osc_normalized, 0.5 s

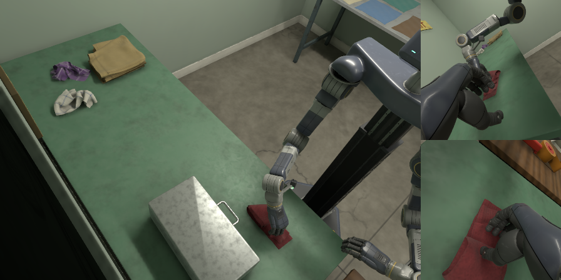R 474 24 829, -1 -14 -99, 7 99 -14, 29, tips 15 25 125, 21 69 125, 4 69 125, -13 69 121, -28 71 109. L 330 276 923, 10 -46 -88, -18 86 -47, 45, tips 15 -17 124, 21 -77 125, 4 -77 125, -13 -77 121, -28 -79 109. Base. Camera 1059 201 2041, -39 -45 -80, -83 55 10

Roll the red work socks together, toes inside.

[0.002, -0.002, 0.093, 0.096, -0.007, 0.000, 0.28, -0.001, -0.018, 0.000, 0.000, 0.018, 0.000, 0.000, 0.018, 0.000, 0.000, 0.018, 0.000, 0.000, 0.018, 0.000, 0.000, 0.000, 0.000, 0.000, 0.000, 0.000, 0.06, 0.000, 0.000, 0.000, 0.000, 0.000, 0.000, 0.000, 0.000, 0.000, 0.000, 0.000, 0.000, 0.000, 0.000, 0.000, 0.000, 0.000, 0.000]
